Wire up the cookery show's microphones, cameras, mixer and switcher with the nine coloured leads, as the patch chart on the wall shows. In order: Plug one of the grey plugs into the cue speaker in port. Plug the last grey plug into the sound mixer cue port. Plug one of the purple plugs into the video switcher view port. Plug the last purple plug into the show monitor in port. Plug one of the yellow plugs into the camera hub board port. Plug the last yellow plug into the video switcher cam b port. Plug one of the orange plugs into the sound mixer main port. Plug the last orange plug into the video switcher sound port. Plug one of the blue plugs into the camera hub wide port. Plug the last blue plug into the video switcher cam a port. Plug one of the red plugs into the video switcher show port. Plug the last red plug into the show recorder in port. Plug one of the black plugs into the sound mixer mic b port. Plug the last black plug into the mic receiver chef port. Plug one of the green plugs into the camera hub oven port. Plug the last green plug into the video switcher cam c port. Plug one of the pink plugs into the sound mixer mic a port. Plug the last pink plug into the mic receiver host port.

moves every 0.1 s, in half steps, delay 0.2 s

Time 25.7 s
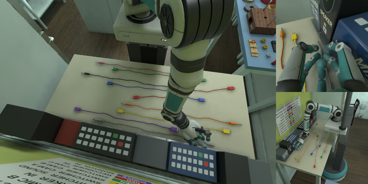C566 R570676256567558453428566479025t500472646i528491647m507509646r512483593l489496646e523539304

R502520499499508498500
R502522499
R502518499
R500512500i499500500m500501500l499501500
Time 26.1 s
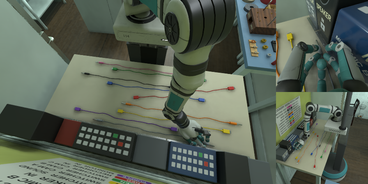C566 R571680256564557449428567483025t500472646i527491647m507509646r512483593l489496646e525544303

Rm499503501l498502501
R501506502i501501500m497506502r501500500l496505502
Rm496509503l494507502
Rm495512504r501501501l491509503
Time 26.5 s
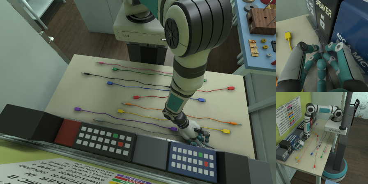C566 R571681255564557449428567483024t500472646i526491647m508507645r512483593l491494646e525545303

R498506501501500502500i502500501m495513504l490508504
Ri503500501m496514504l488508504
R499508503m490498496r499500500l504509497
Ri504499501m488491491l512509491
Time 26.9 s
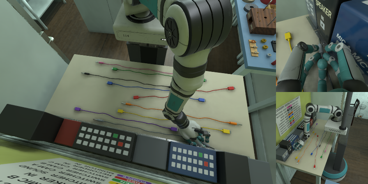C566 R571681255564557448428567483024t500472646i526492646m507508646r513484593l490495647e525545303

Ri505499501
Rm490494493l509508493
Ri504500501m490495494l508509494
Ri504501501r499500502l507509494
